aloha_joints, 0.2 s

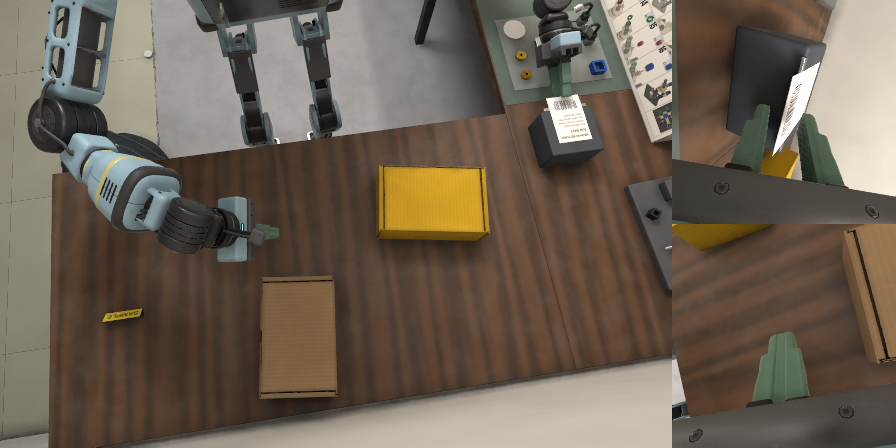R joints 83 30 -58 84 88 -79 -33, 550 -84 143, -4 56 -83, 97 -18 -17, 0. L joints 152 138 -139 98 130 -26 10, 338 620 79, 93 -4 -35, 35 -2 94, 26. Torso joints 436. Base. Camera 788 -14 1008, -26 6 -96, 20 98 1
[2.657, 2.417, -2.431, 1.714, 2.267, -0.447, 0.174, 0.24, 1.441, 0.516, -1.015, 1.469, 1.528, -1.375, -0.571, 0.00, 0.436, 0.000, 0.000, 0.000]

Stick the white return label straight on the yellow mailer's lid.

[2.666, 2.406, -2.442, 1.709, 2.265, -0.438, 0.180, 0.24, 1.441, 0.516, -1.015, 1.469, 1.528, -1.375, -0.571, 0.00, 0.436, 0.000, 0.000, 0.000]
